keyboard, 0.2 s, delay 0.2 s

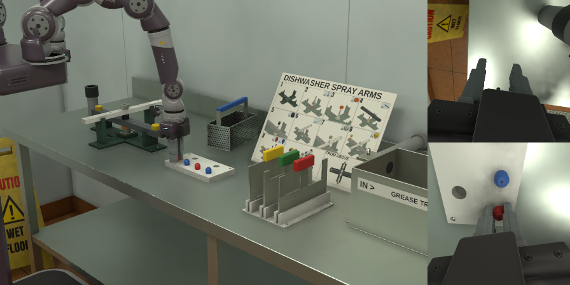R -134 682 1879, 0 100 0, -53 0 -85, 17. L -617 555 2451, 0 100 0, 68 0 -73, 38. Base. Camera 1494, -1 32 95, 100 2 0

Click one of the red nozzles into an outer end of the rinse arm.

R> d1 r25 w18 x17
